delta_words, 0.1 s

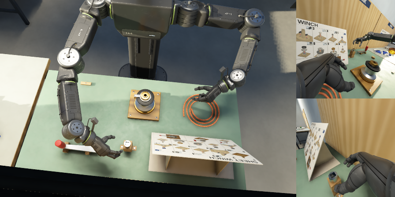R -104 893 176, 59 76 29, 45 -1 -89, 59, tips 13 3 104, 20 75 105, 5 76 106, -8 34 55, -18 33 50. L 266 869 421, -77 57 28, 34 1 94, 25, tips 13 -13 105, 13 -65 106, 6 -37 62, -8 -34 55, -18 -33 50. Camera 1819, 4 91 41, 100 -4 0

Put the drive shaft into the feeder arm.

R right 7 down 16 near 4 tipaway 1 cw 1 tipright 1 close 1t499499500i500501500m500500500r500500500l500500500 L right 0 tipaway 0 open 1t500501500i500500500m500500500r500500500l500500500
